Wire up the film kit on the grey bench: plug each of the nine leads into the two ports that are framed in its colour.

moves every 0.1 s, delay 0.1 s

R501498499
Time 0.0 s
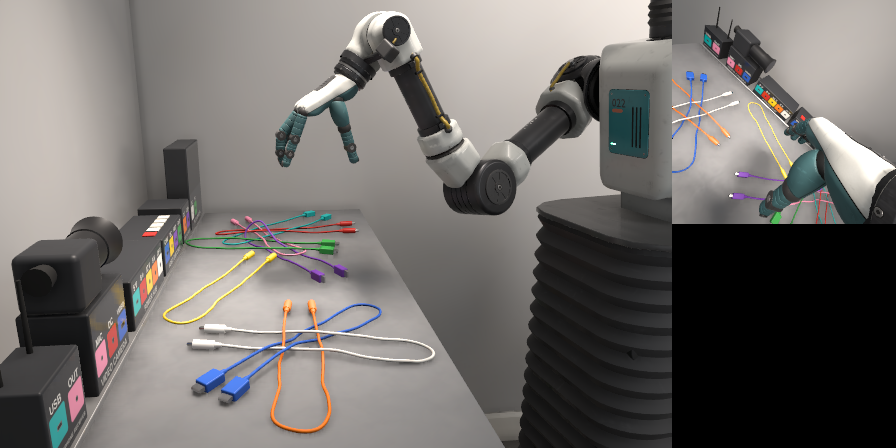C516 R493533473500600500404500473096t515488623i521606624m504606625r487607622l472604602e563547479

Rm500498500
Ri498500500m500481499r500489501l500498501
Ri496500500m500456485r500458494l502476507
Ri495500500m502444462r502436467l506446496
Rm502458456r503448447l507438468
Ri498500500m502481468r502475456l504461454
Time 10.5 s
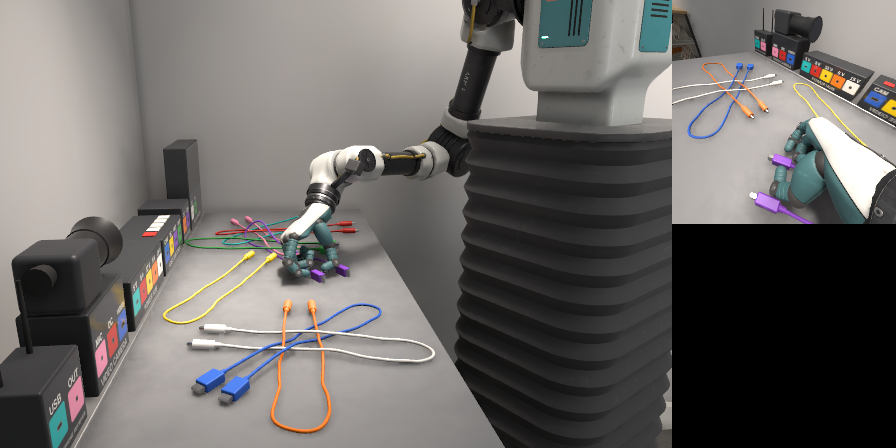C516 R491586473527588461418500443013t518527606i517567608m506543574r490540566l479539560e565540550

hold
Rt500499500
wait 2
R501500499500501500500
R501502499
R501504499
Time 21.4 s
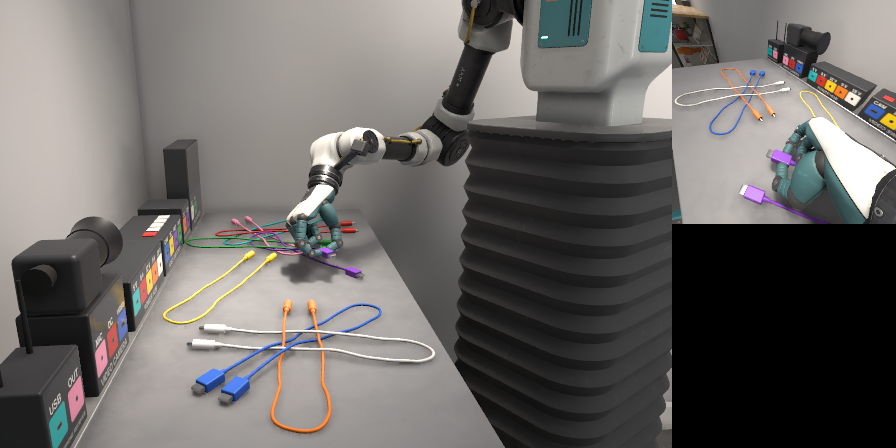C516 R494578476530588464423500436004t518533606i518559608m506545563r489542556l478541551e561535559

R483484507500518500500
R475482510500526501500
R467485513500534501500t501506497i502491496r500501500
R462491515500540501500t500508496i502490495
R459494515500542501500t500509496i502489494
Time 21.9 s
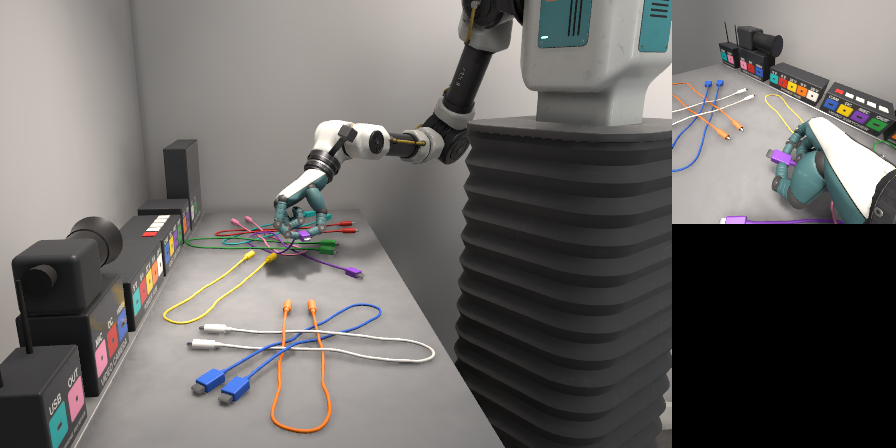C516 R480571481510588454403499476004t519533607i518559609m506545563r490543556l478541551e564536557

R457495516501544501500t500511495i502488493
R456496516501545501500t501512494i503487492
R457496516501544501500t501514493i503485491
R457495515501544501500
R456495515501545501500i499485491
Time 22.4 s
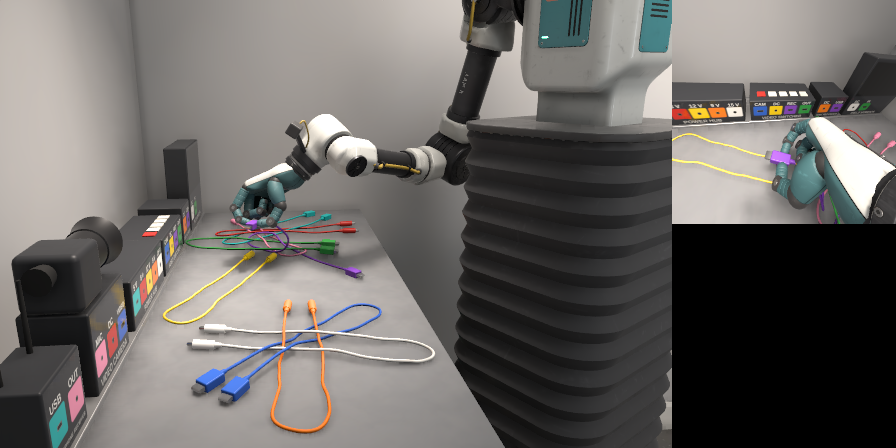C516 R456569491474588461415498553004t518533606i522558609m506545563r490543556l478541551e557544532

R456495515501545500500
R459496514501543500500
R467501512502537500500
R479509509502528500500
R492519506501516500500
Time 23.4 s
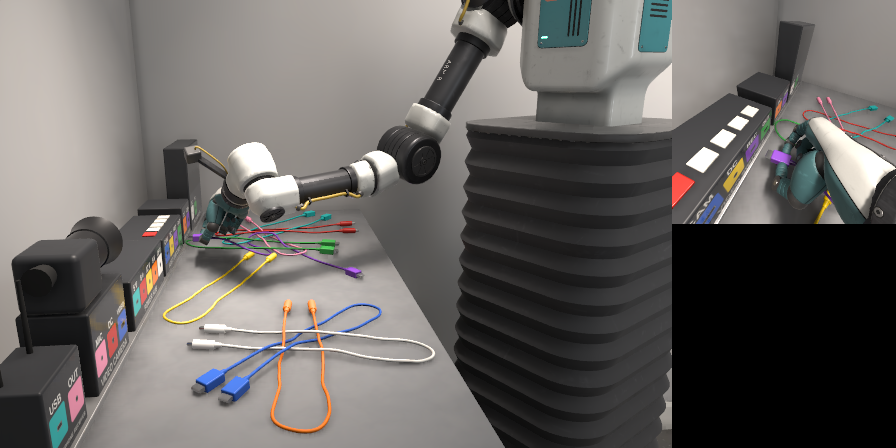C516 R434580501454589496484496599005t519533607i518559609m506545562r490543556l478541551e535536507

hold
hold
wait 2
R502497501
hold
R502498501
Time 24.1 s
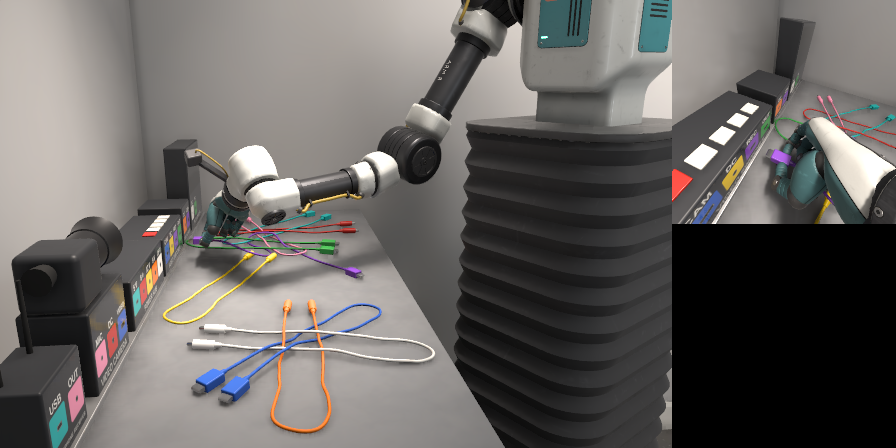C516 R434580501454589496484496599005t519532607i518559609m506546562r490543556l478541551e535537507

hold
hold
hold
R496495498500499500500
R492493497500498499500
R491495498
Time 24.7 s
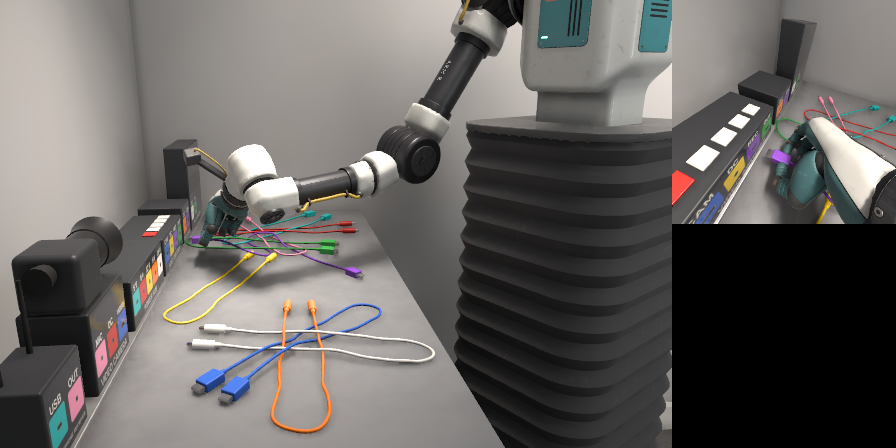C516 R432579501454589495483497598005t519532607i518559609m506546562r490543556l478541551e534536507

R492497498
R493498499
R494498499
R494498499
R494498499
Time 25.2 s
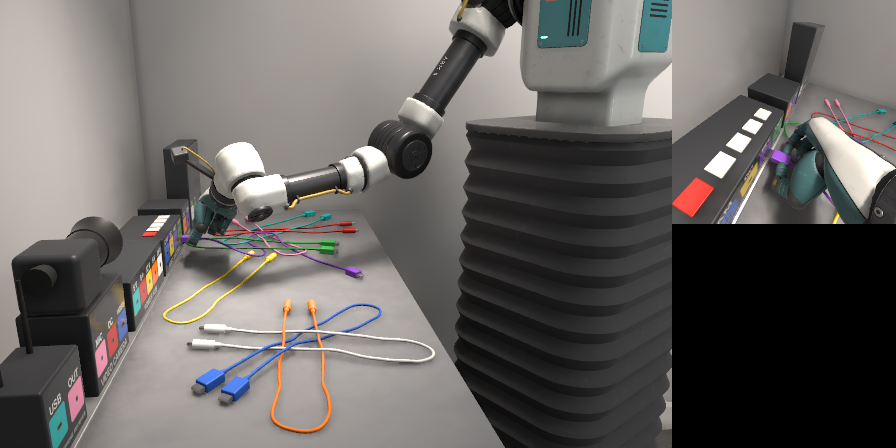C516 R428579500455589495482497598005t519532607i518559609m506546562r490543556l478541551e530533505

hold
R498497500t500508496i502490495m500500501
Rt500510495i502489494
Rt501511494i503487493
Rt502513493i503486492
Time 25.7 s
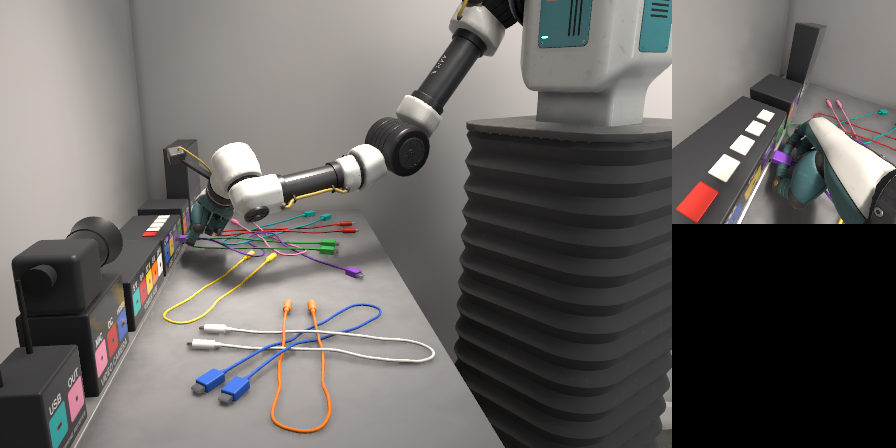C516 R427579500455589495482497598005t517533607i519559609m506546563r490543556l478541551e529532504

Rt502514493i502485491
R500497498t502514493i500484490
hold
Rt503514493
hold
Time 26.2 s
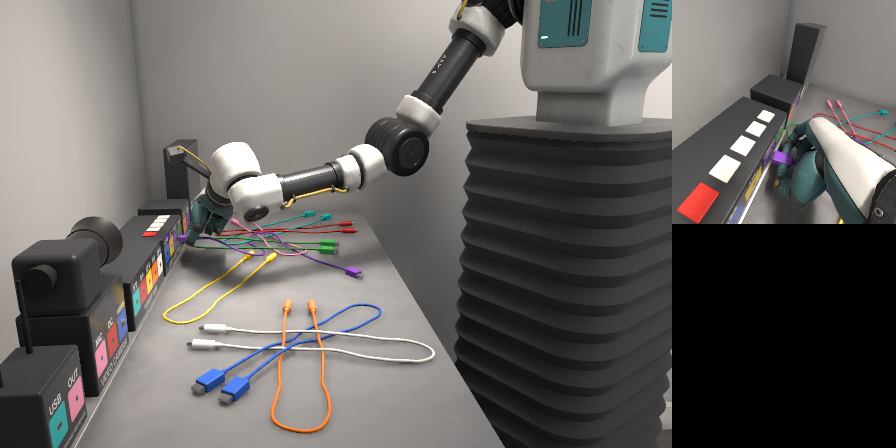C516 R427579500455589495482497598005t517533607i518559609m506546563r490543556l478541551e529532504

hold
hold
R500498499501499500500t504523486i505478484m500499501r500500501
R499498498t506532476i508470473
R497498497500500501500t506532475i508470472
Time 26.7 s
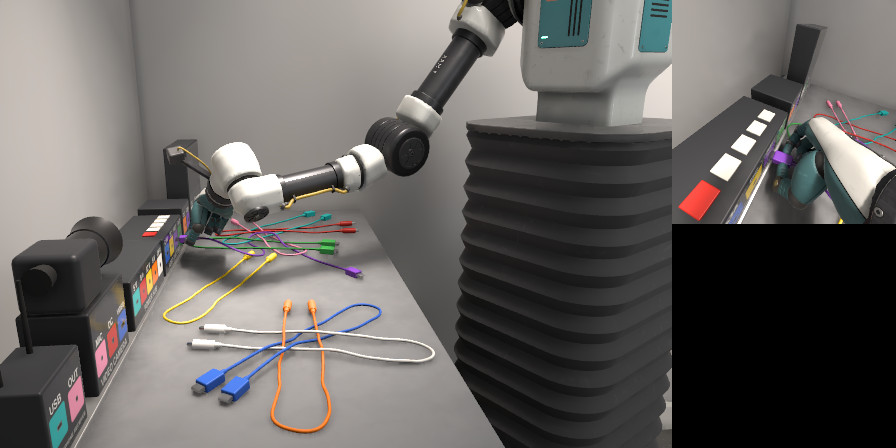C516 R427579500455589495482496598004t517533607i518559609m506545564r490543556l478541551e529532504

R495497497t506533474m500500499
R494497497t506532475i508468471r500500499
R493496497
R493496497
Rt507527478i509465469
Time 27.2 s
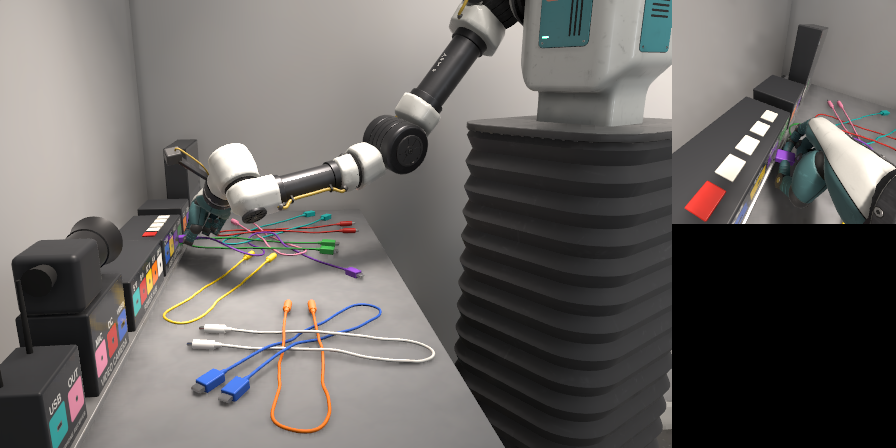C516 R425579499455589495482496598001t516538605i518564609m506545563r490543556l478541551e527531503

hold
Rt507526480i509464468
hold
hold
R498497498
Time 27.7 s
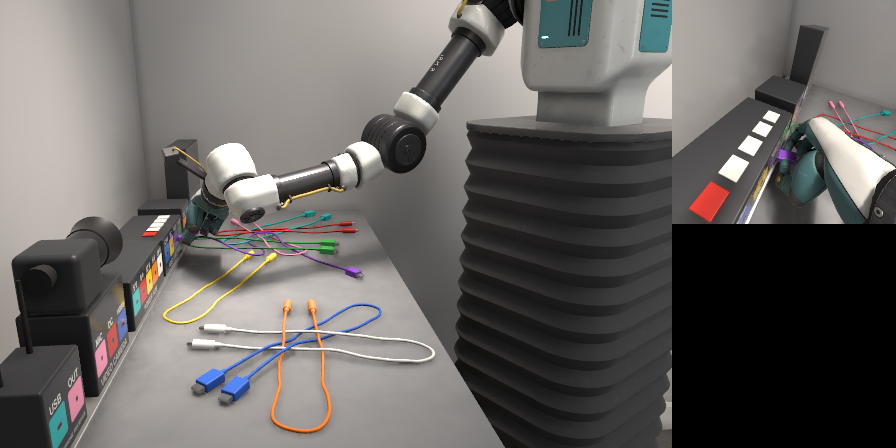C516 R425579499454589495482496598002t516538605i518564609m506545563r490543556l478541551e527530502

R498497498500500500500
hold
hold
hold
R500498499t508526481
R502498500t506520487i507470479
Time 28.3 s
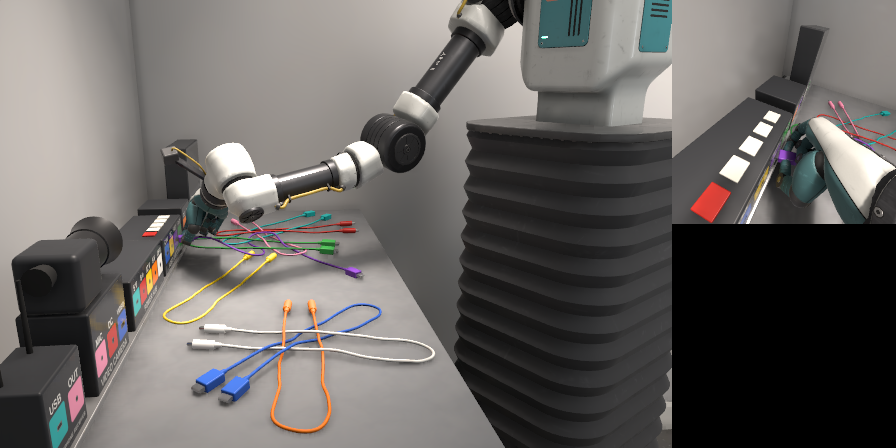C516 R425579499455589496482496598002t515538605i518564609m506545563r490543556l478541551e527530502

Rt502508496i502488495
R502498500t499500499i500501500
R506498500500502500500t499501499
R511499501500504500500i500501500
R515499502500505500500
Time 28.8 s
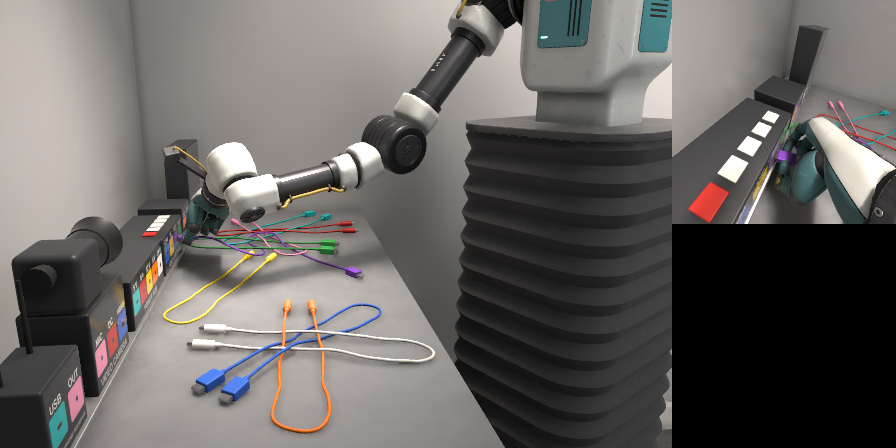C516 R426579499454589496484496599003t516537605i518565609m506545563r490543556l478541551e528531503

R515498501500505500500t503502500i501493497m500499511r500498510l501498508
Rt503510495i502485492m500499508r500498507l501498506
R504499500t503514492i503483490m500500503r500500503l501500502
Ri503486492m500500497r500500497l500500498
Rt502517490i503484491r500500497l501500498
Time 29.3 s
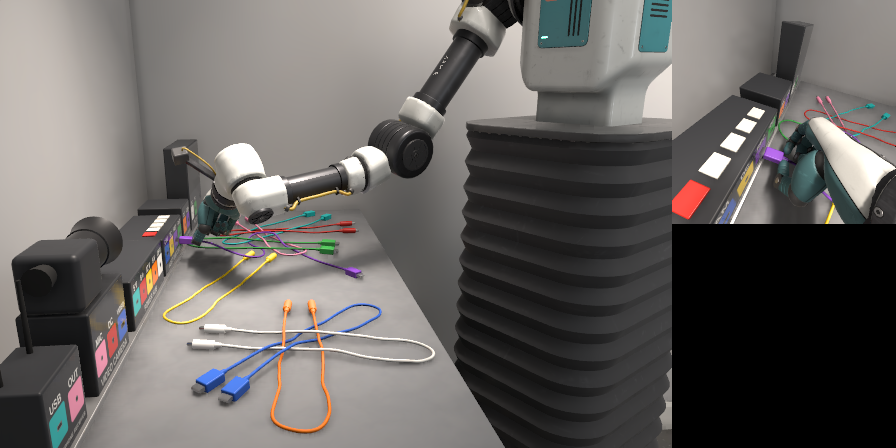C516 R431579500454589499489496599002t517536605i518562608m506544569r490541562l479540556e530533503

Rt502515491i503486492m500500497r500500497l500500498
Rt503518489i502482489m500500497l500501498
Rt504521485i499480486m500500497r500501497l500501498
Rt506524482i503477484m500501498l500501498
Rt506526479i505475482m500501498
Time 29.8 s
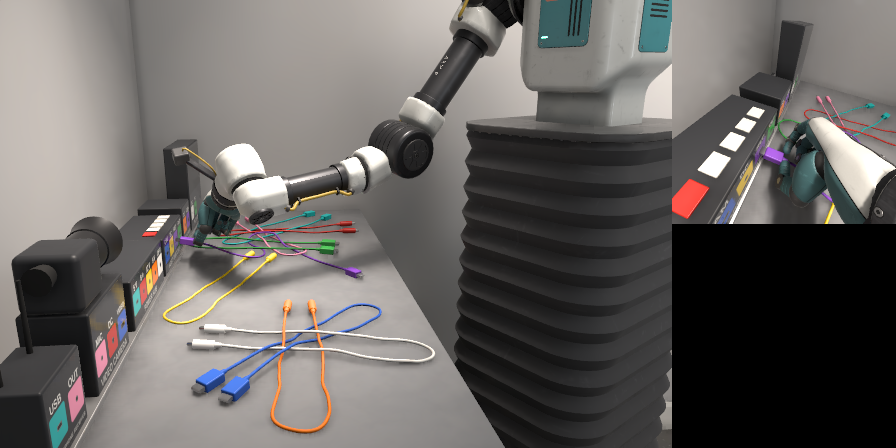C516 R431579500455589499489496599001t516537606i519562608m506544565r490542558l478541552e531533503

Rt507529476i506472479r500501499l500501499
Rt507530474i507472477
R498497500i507471477
R496496499
R494495499
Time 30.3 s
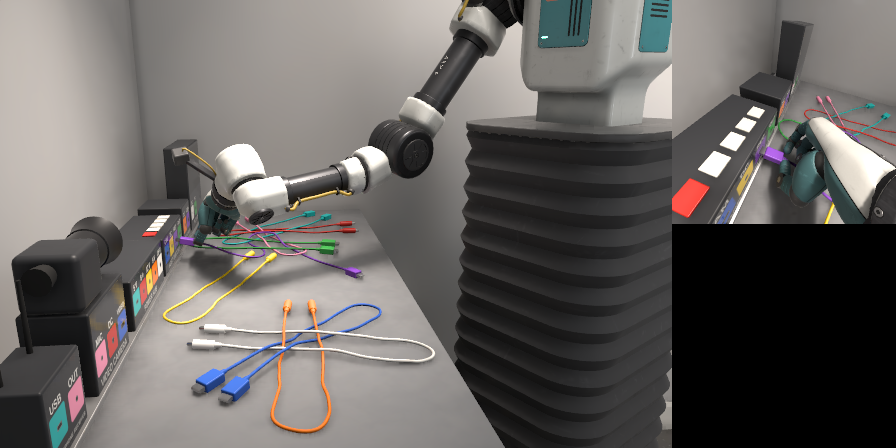C516 R430579500455589499489496599001t515538606i518563608m506545563r490543556l478542551e530533503

R493495498500501501500
R491496497
R489497496t509525477i508468475r499501499
Rt508522482i508466474
R497499498t503507505i505480485
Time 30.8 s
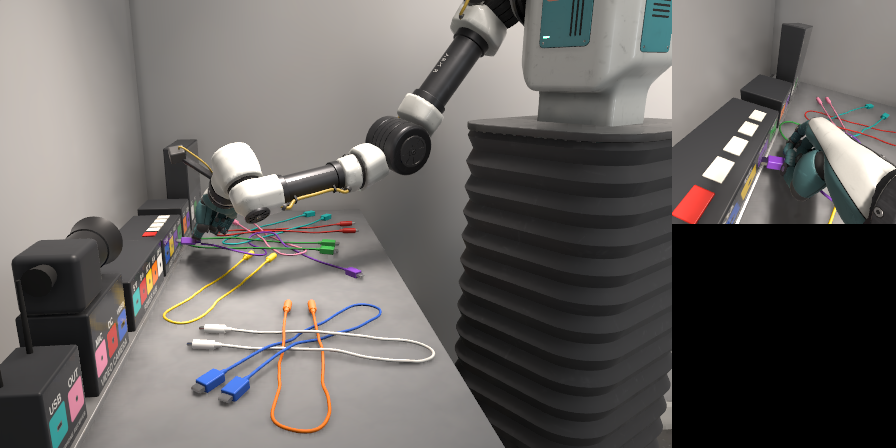C516 R427578499454589499491496599000t519558587i520548601m506545563r490543556l478542551e527530501

Rt503507507i504481487
Rt503508505i505480485
Rt501501507i503486489r500500501
Rm500500501r500499501l500499501
Rt502504504i505482483m500500502
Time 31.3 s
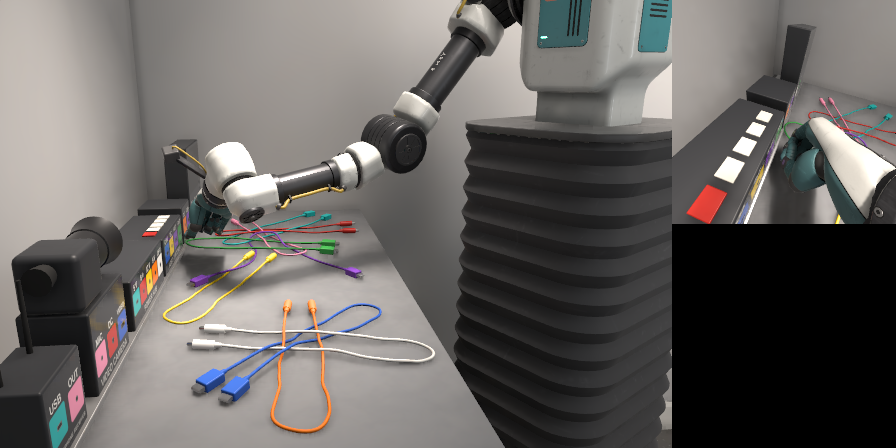C516 R427578499454589499490496599000t520559591i520548606m506545563r489543556l478542551e527530501

Rt501503505i504483485m500501499r500501498l500500499
Rt501500507i503486488m500501497r500501498l500501498
Rt500497509i502489492r500501498
Rt500493511i502493495m500501497r500501498l500501498
Rt499492511i501495495m500501498r500501498
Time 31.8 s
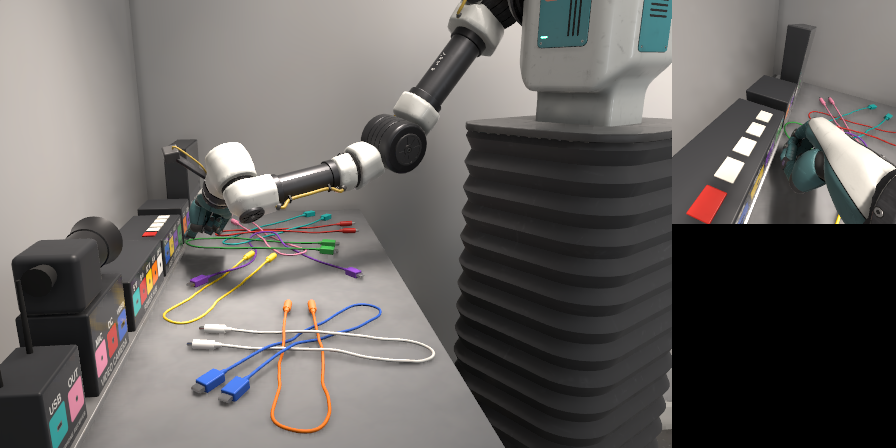C516 R427578499454589499490496599000t519558592i520548607m506546561r490544555l477542550e527530501

Rt499490512i501498497m500501498r500501498l500501498
Rt499489513i500501499m500501498r500501498
Rt498487513i499503500m500499502r500500501l501500501
Rt498487512m500498506r500499504l502498504
Rm500498508r500498506l502497506
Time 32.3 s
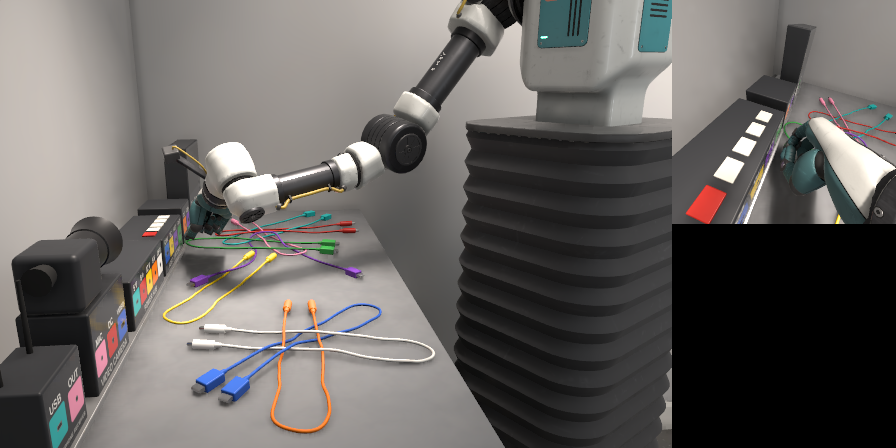C516 R427578499454589499490496599000t519555596i519552609m506545561r490543555l478542549e527530501

Rt499490510i501499498m500498507r500498506l501498505
Ri501498497
Rm500500502l500500502
Ri500498497m500500501r500500501
hold
Rm500500501
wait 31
R504491497500497500500t499491508
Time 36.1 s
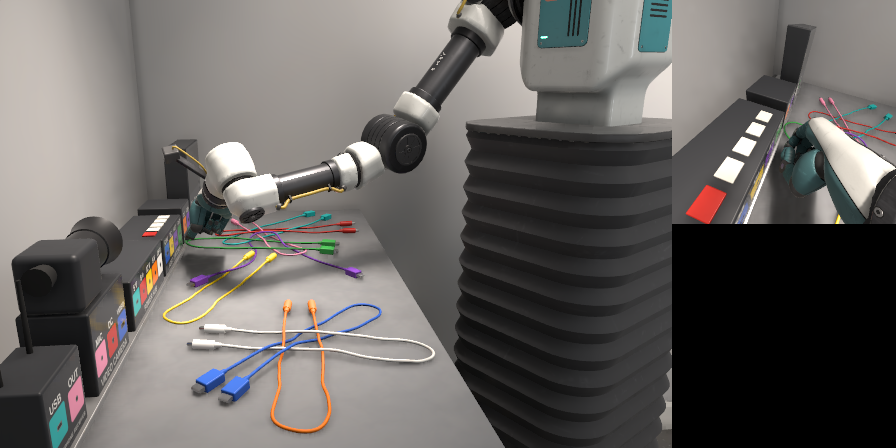C516 R427578499454589499490496599000t519554596i519552610m507543569r490542561l478540555e527530501

R507484494500494500500t499488510i500501498m500500501r500499501l501500501
R513477488499487500500t498481510i499508498m500500502r500499503l500500502
R519474481498480500500t498476509i498514498m500501504r500499505
R525481474498472500500t499476509i499512498r500499503l500500502
R528493470498468500500t500485504m500500502r500500502
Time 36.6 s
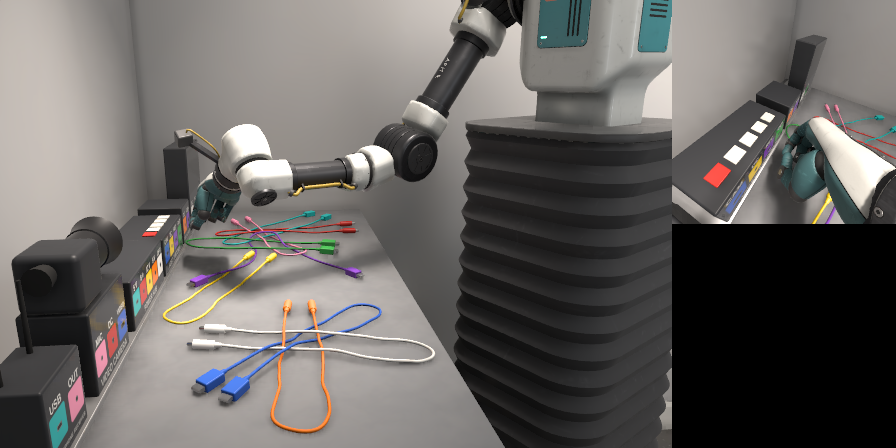C516 R433569492456589487467498594002t517536605i518563608m507544572r490540565l478540557e538538507

R527509471498469500500t500493501m500500502r500500501l500500501
R523521476499474500500i500501500l500500501
R516524484499482500500
R510519490499489500500
R504510495l501499501
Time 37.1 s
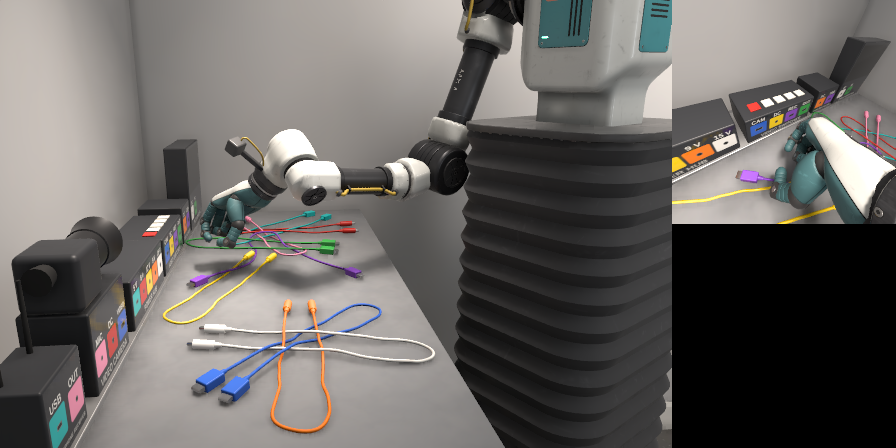C516 R445577479467589467428500570015t517526606i517567608m507544574r490540566l478540559e552544512

hold
hold
hold
R498501494500497500500t500502499i500498499
R494505488500495500500t500506498i501494497m500499498r500500498l500500498
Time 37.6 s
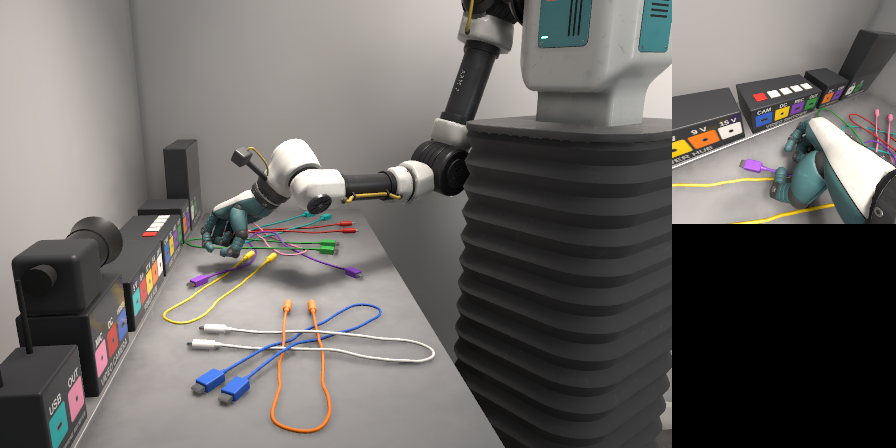C516 R445579477469588465426500567014t517526606i517567608m507544574r490540566l479539560e551544512

R490510480500493500500t500503499i500497499m500499500r500500499l500500499
R488514476500491500500t501507498i501493498m500500498r500500498l500500498
R491516481500492500500t500498502i499502502m500500501r500500501l500500501
R496515489499495501500
R499511495
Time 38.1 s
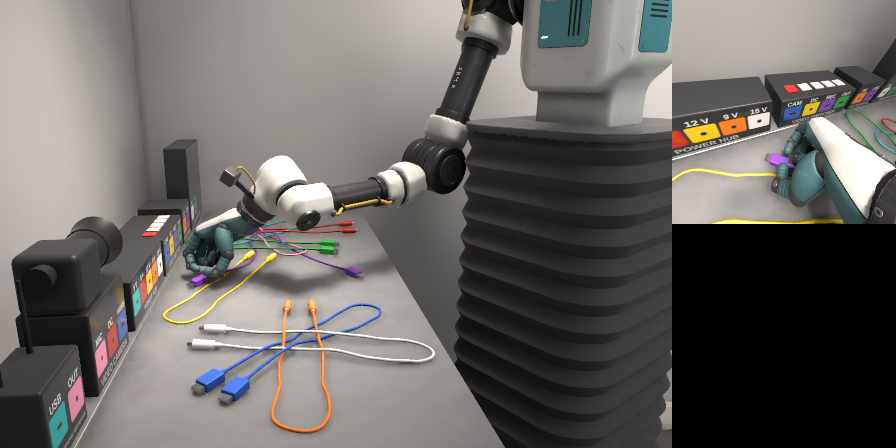C516 R440587468473588461418500557009t517530606i518564607m507543574r490540566l479539559e547541506

R501506499500500500500t500504500i500496500
hold
R501502500i501495500
Rt500498500i501495500
Rt500501500i501497499
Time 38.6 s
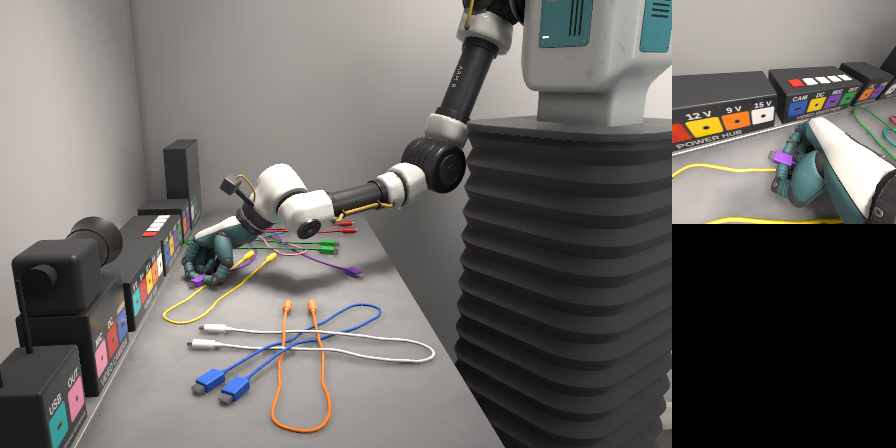C516 R440588467473588461418500557005t518532606i518560608m507543574r490540566l479539559e546541506

Rt500507497i501493496m500500498r500501498l500500498
Rt501514495i502489493m500500497r500500497
Rt501515494i502487493m500500497l501500497
Rm500500497r500500497
Rm500500497r500500497l501501498
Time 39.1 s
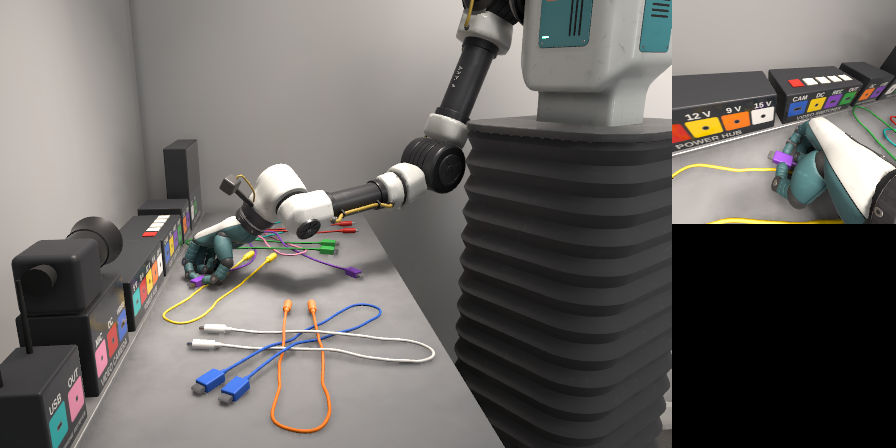C516 R440588467473588461418500557004t518533606i518559608m507543571r490540563l479539556e546541506

Ri503486492m500500497r500500497l501501498
Rt501515493m500500497r500500497l500500498
R501501500m500500497r500500497l500500498
R501499500
R501497500m500500497r500501498l500501498
R501490500
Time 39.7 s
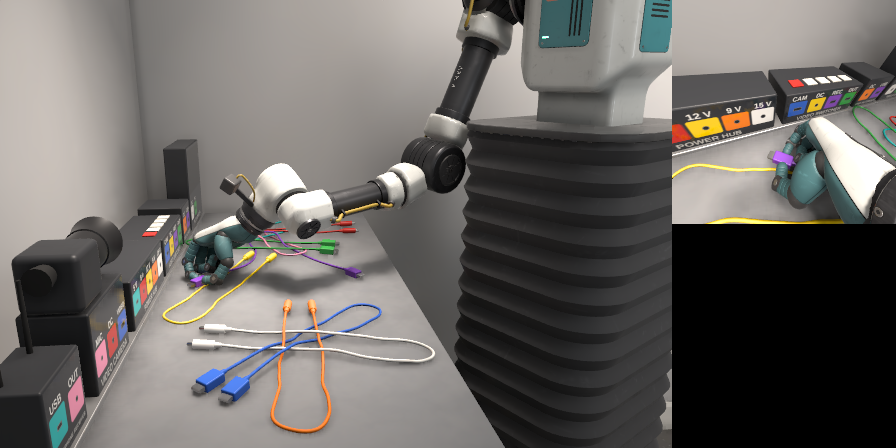C516 R440588467474588461418500557004t518533606i518559608m507543566r491540559l479540553e546541506

R501483500
R501478500m500501499r499501499l500501499
R502478500
R502483500
R501489500m500501499r500501499
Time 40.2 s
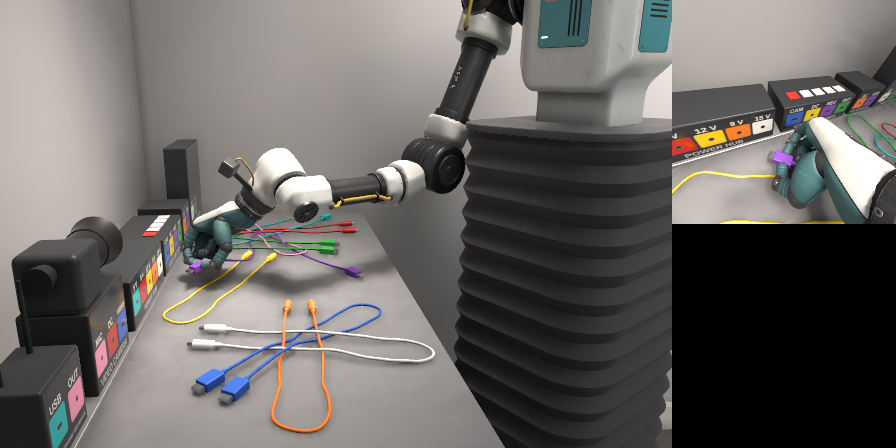C516 R440580467473588461418500557004t518533606i518560608m507544563r490542557l478542551e547541506

R500494500
hold
hold
hold
R501490504500503501500
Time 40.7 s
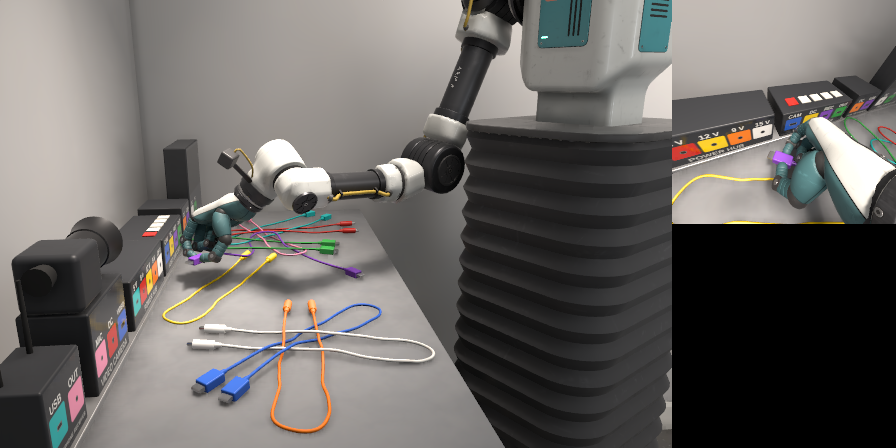C516 R440578468474588461418500557004t518533606i518560608m507545563r490542556l478542551e546541506

R499480510500508501500
R496474522500517501500
R492472533500526501500
R489479544501535502500
R488488550501540502500
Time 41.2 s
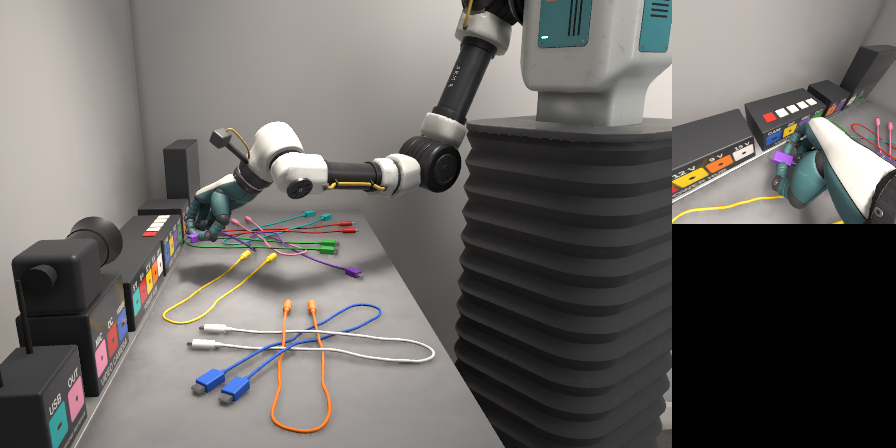C516 R437568479462588471438499579004t518533606i518560608m507545563r490542556l478542551e542540507

R491498547501538502500
R494505539502531502500
R500516524502520501500
R505523512501510500500
R506523504
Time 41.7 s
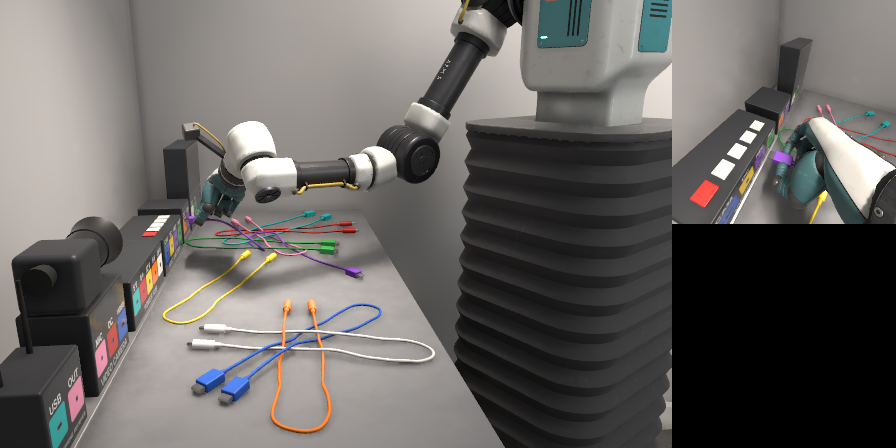C516 R433572500450587497488496599004t518533606i518560608m507545563r490542556l478542551e535536506

R504517501
R503508500
R502501500
hold
hold
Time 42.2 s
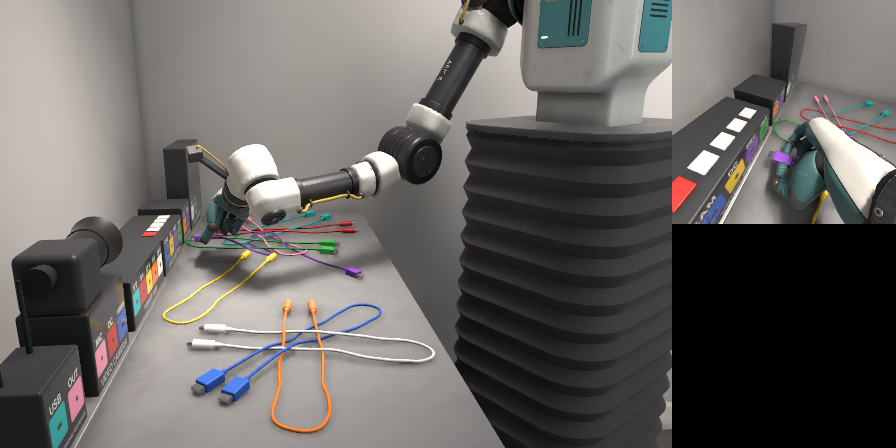C516 R434578500450587498489496599004t518533606i518560608m507545563r490542556l478542551e535536506

R495499499500500499500
R490500498
R489500498500499499500
R492499499
R493497499
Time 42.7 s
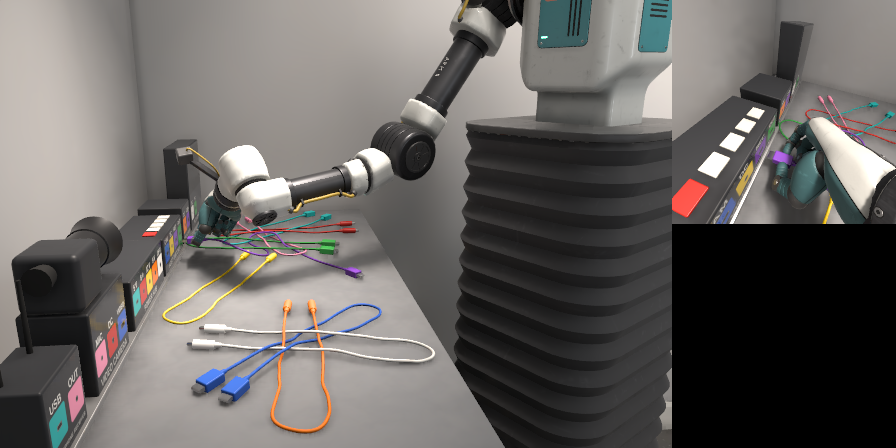C516 R429579500452588497488496599004t518533606i518560608m507545563r490542556l478542551e531533504

R495498499
R494498499
R494498499
R496497499
hold
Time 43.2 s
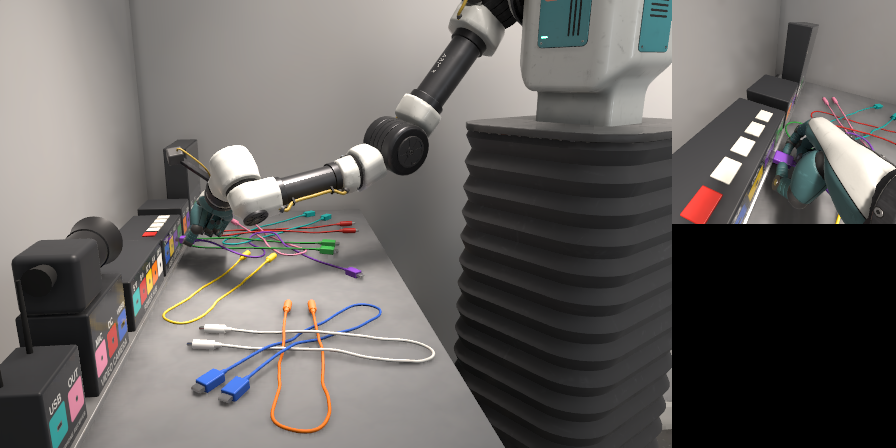C516 R426579500452588497488496599004t518533606i518560608m507545563r490542556l478542551e528531502

hold
R499498499
Rt502518490i504482489m500500501r500501500
Rt504527481i506474480
R499498498t505532475i508470474
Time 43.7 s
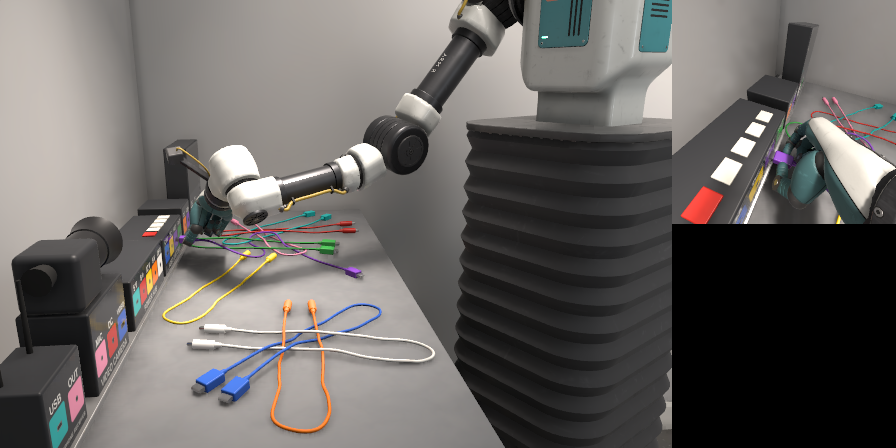C516 R426579500452588497488497599004t518533606i518560609m507545563r490543556l478542551e528531502

R498498497i508470473
R496497497500500501500
R494497497i508468472m500500499
R493497497t505530476
R493496497
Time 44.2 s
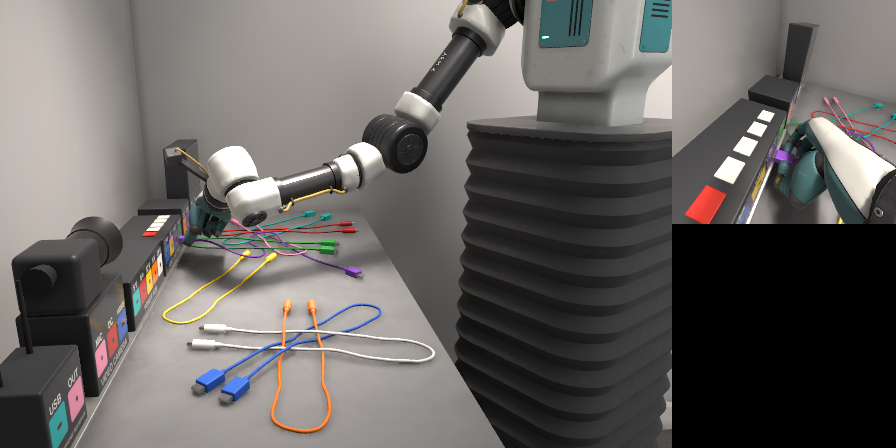C516 R425579499452587498488496599002t516537605i518563609m507545563r490543556l478542551e527530501

R494496497500501500500t507527479i509466471
R495496497
R497496498
hold
hold
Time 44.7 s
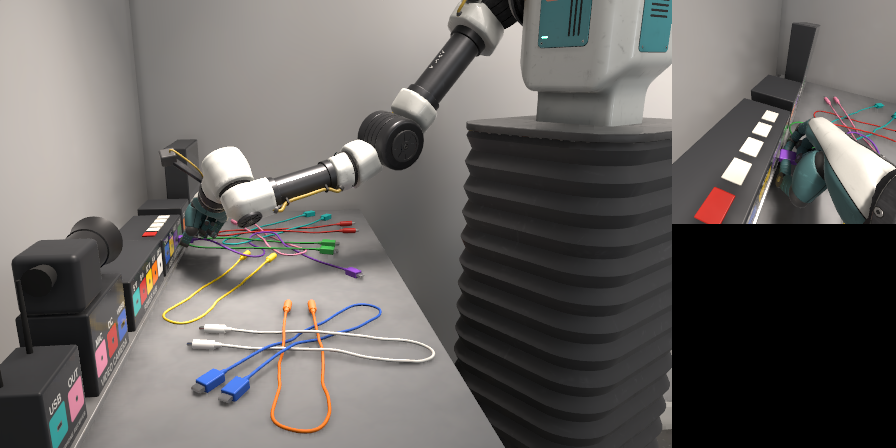C516 R424580499452588498490496599001t516538604i517564609m507545562r490543556l478542551e525529500

R499496499
R500497499500500500500t506520486i507471479
R501498500t502508496i502488495
Rt500499500i500501500
R506498500i500501500
R511498501
R515498502
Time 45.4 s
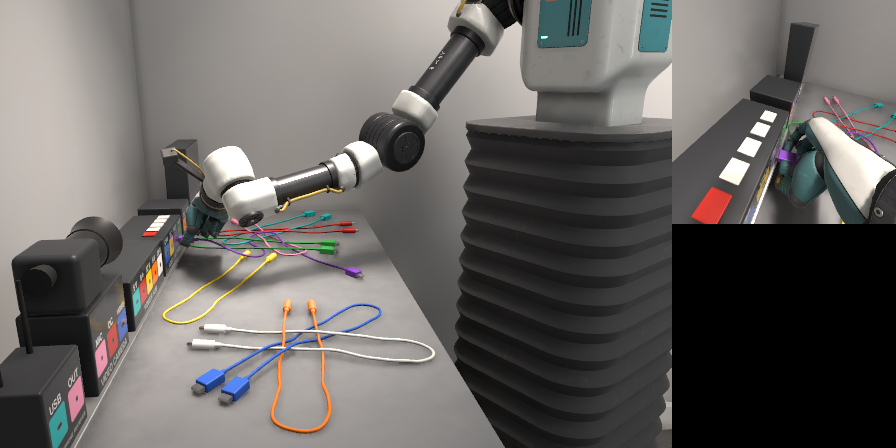C516 R426580499452588498490496599004t516537605i517565609m507545562r490543556l478542551e527530501

R515497502t502503499i501492496m499498511r500497509l501497508
R511498502t504516492i504480488m500498509r500498507l501498506
Rt506526482i507472479m500499505r500499503l500499503
Rt506529478i507473479m500500497r500500497l500500498
Rt504526480i505475482m500500497r500500497l501501498
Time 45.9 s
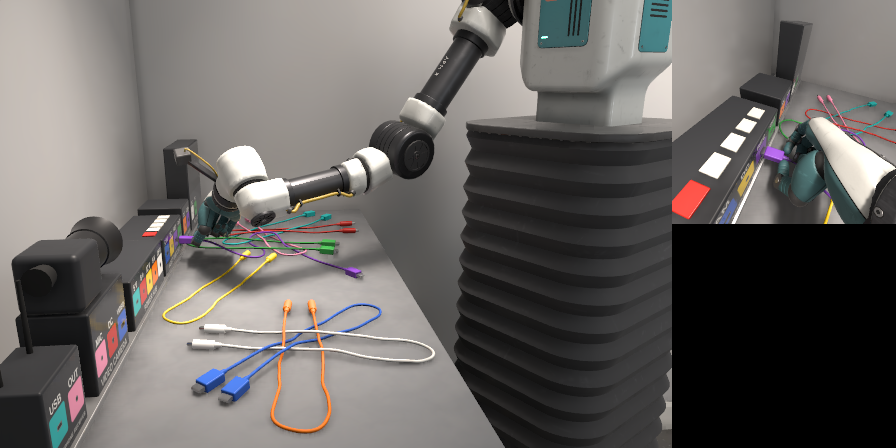C516 R430579500452588498490496599001t517537606i518562608m506543569r490541561l479540556e531533503

Rt504522484i505478486m500500497r500500497l501501498
Rt503518488i504482489m500500497r500501497l501501498
Rl500500498
Rt502514490i503485491m500500497r500501497l500500498
Rl500500498
R498498499m500501498r499501498l500501498
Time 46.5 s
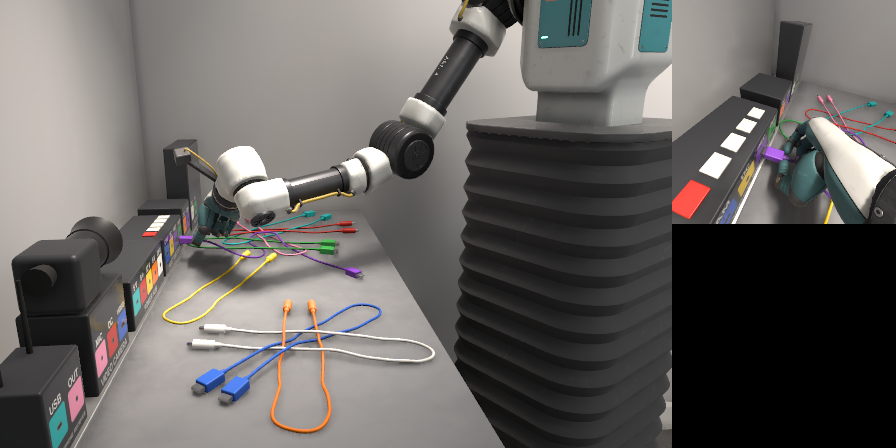C516 R430579500452588498490496599001t517537606i518562608m506543564r490542557l479540552e531533503

R496497498r499501499
R494496497t503518488i504482490m500502499
R493496496t504521486i504479487r500501500l500501500
R491496496500500501500t505523483i505476484
R491497495t506525480i506474480
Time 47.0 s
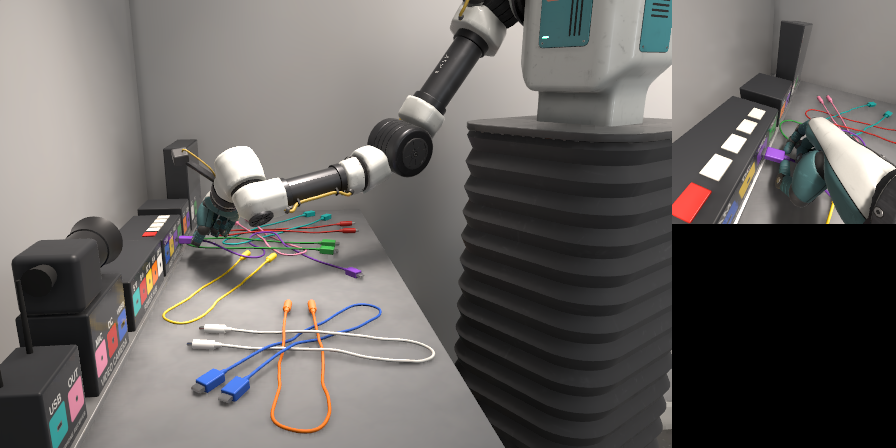C516 R429579500452588499490496599002t515538605i518563609m506545563r490543556l478542551e529532502

R491496495t507528477i506471477
Rt508528477i507470475
hold
hold
R492496495
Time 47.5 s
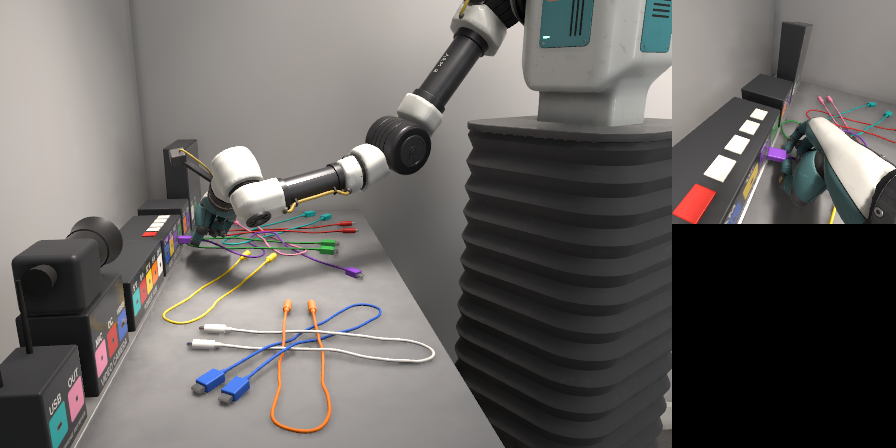C516 R429579500452588500491496599001t514540604i517566608m506545562r490543556l478542551e528531501

R491496494499499501500
R490495493
R489495493
Rt509524480
hold
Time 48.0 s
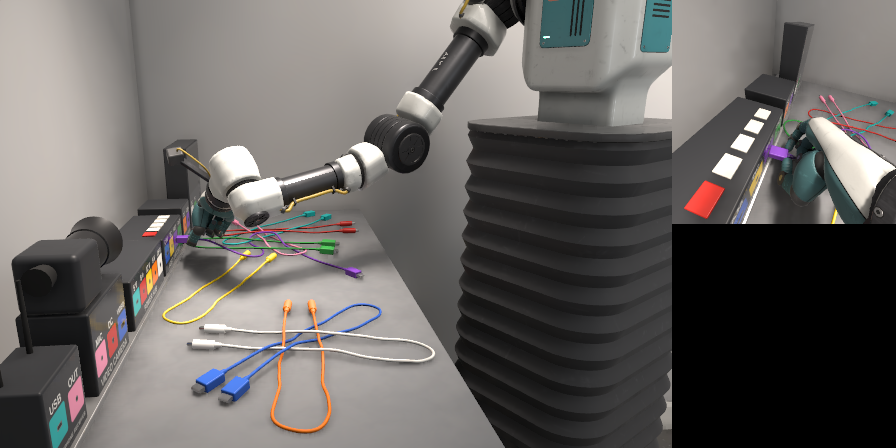C516 R427579498452588499491496600000t514541603i517568608m506545562r490543556l478542551e527530500

R494497499
hold
R495497499t506520486i506472483
R497498499t502507496i502489496
R499498499500500500500t500499500i500501500
R500499499i500502500
R500498499
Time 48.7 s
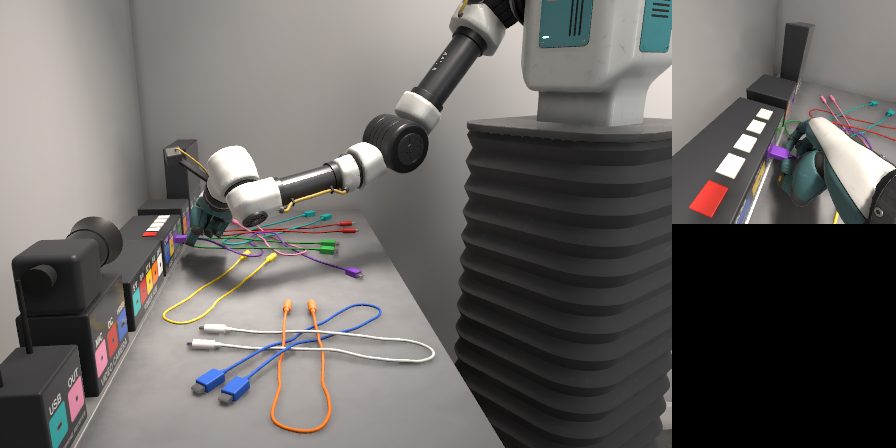C516 R427579498452588499491496600002t514540603i517568608m506545563r490543556l478542551e527530500

R501496499
R503493499t500499500i500501500
R507487499500499500500
R509481497500497499500
R512477490500491495500t501493502i500498500m500499504r500499502l500499501
